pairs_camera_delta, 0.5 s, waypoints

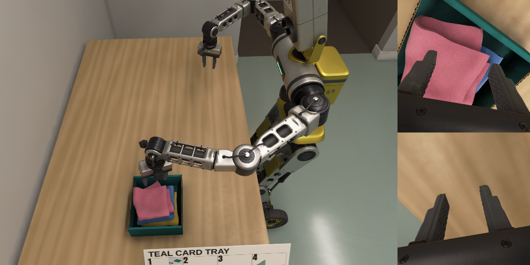R 54 -349 1533, 1 61 79, -96 -23 19, 40. L -167 178 1123, -14 61 78, 92 -22 33, 66. Base. Camera 1128, 0 -61 -79

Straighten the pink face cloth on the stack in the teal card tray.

R: position x=+0 y=+0 z=+0 | L: position x=-5 y=-1 z=+36 rotation rx=-2.8 ry=+13.4 rz=+14.9 | base forward=+0 left=+0 turn_left=+0.0
